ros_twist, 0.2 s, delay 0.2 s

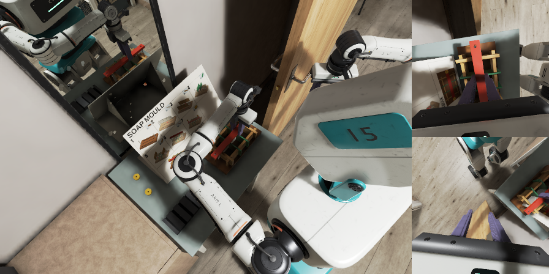R 305 -295 1086, 0 0 -100, 70 71 0, 48. L 453 -34 949, 0 0 -100, -98 -19 0, 25. Base. Camera 114 339 1856, 39 -25 -89, -62 -78 -5

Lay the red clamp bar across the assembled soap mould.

right_twist: {linear: {x: 0.000, y: 0.000, z: 0.000}, angular: {x: 0.00, y: 0.00, z: 0.00}}
right_gripper: {position: 0.048}
left_twist: {linear: {x: -0.001, y: 0.000, z: -0.025}, angular: {x: 0.00, y: 0.00, z: 0.00}}
left_gripper: {position: 0.000}
cmd_vel: {linear: {x: 0.000, y: 0.000}, angular: {z: 0.00}}
